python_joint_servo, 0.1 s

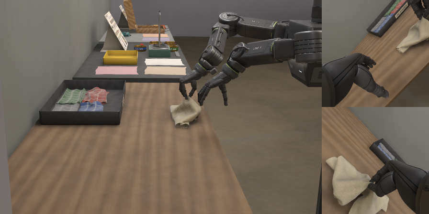R joints 100 33 -117 109 45 -60 91, 555 -86 91, 8 0 -100, 99 8 8, 0, tips 16 27 103, 18 38 104, 4 32 102, -10 38 100, -23 40 92. L joints 110 60 -116 128 57 -61 71, 479 190 143, -1 0 -100, -99 14 1, 75, tips 13 4 105, 18 -83 106, 3 -83 105, -11 -83 102, -23 -83 89. Torso joints 740. Base. Camera 722 1758 570, -3 -96 -27, -100 3 1
right.servo_j([1.740, 0.582, -2.034, 1.904, 0.783, -1.044, 1.584])
right.gripper.move(0.000)
right.move_thumb(0.016, 0.027, 0.103)
right.move_index(0.018, 0.038, 0.104)
right.move_middle(0.004, 0.032, 0.102)
right.move_ring(-0.010, 0.038, 0.100)
right.move_little(-0.023, 0.040, 0.092)
left.servo_j([1.914, 1.042, -2.030, 2.238, 0.988, -1.060, 1.246])
left.gripper.move(0.075)
left.move_thumb(0.013, 0.004, 0.105)
left.move_index(0.018, -0.083, 0.106)
left.move_middle(0.003, -0.083, 0.105)
left.move_ring(-0.011, -0.083, 0.102)
left.move_little(-0.023, -0.083, 0.089)
torso.move(0.740)
base.move(0.000, 0.000, 0.000)

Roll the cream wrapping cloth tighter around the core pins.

right.servo_j([1.708, 0.572, -2.058, 1.930, 0.677, -1.076, 1.687])
right.move_thumb(0.016, 0.048, 0.094)
right.move_index(0.015, 0.023, 0.096)
right.move_middle(0.004, 0.031, 0.100)
right.move_little(-0.023, 0.041, 0.092)
left.gripper.move(0.074)
left.move_little(-0.023, -0.083, 0.088)
